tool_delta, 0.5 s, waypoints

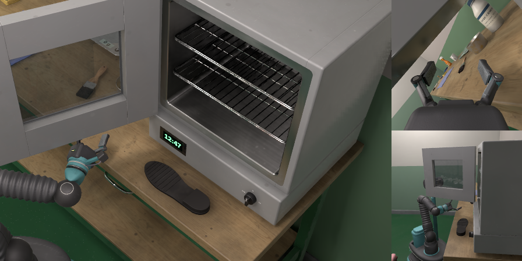R -231 1300 1245, 23 -22 95, 63 77 2, 90. Camera 2202, 4 72 69, 100 -6 0

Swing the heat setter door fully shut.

R482481511501493541500
